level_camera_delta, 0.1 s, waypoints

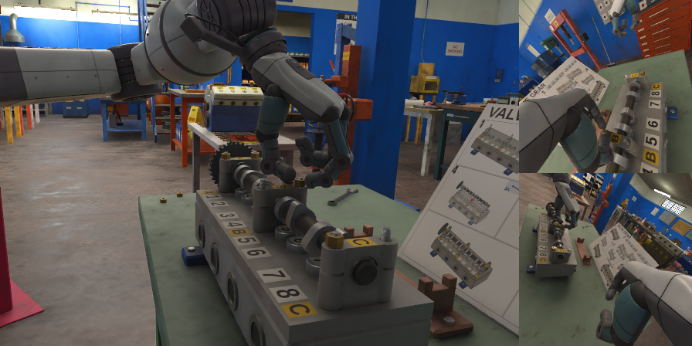R 218 76 132, -1 100 0, 43 0 90, 10, tips 24 37 133, 26 80 135, 9 54 92. L 58 136 525, 0 100 0, -89 0 46, 4, tips 24 -41 133, 26 -75 135, 9 -55 93. Base. Camera 297, 1 23 97, 100 -4 0

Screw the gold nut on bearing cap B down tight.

R500500500500500500500 L500500500501498500496t501497500i500505500 B500500500
